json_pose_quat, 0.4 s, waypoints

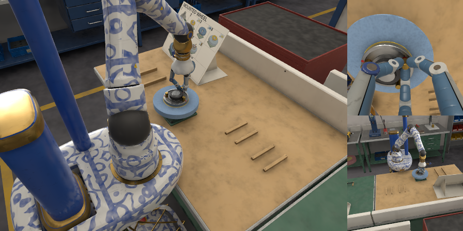R 399 258 113, 1 -1 -100, 76 -65 1, 6, tips 0 -11 146, 10 5 146, -9 6 146. Base. Camera -72 -432 759, 38 61 -70, 85 -53 0
{"arm": {"position": [0.399, 0.258, 0.113], "rotation": [0.004, 0.909, 0.417, 0.002], "gripper": 0.006, "thumb": [0.000, -0.011, 0.146], "index": [0.010, 0.005, 0.146], "middle": [-0.009, 0.006, 0.146]}, "base": [0.000, 0.000, 0.000]}

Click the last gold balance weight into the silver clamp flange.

{"arm": {"position": [0.398, 0.258, 0.104], "rotation": [0.003, 0.909, 0.417, 0.002], "gripper": 0.007, "thumb": [0.000, 0.006, 0.136], "index": [-0.012, -0.006, 0.130], "middle": [0.012, -0.008, 0.130]}}
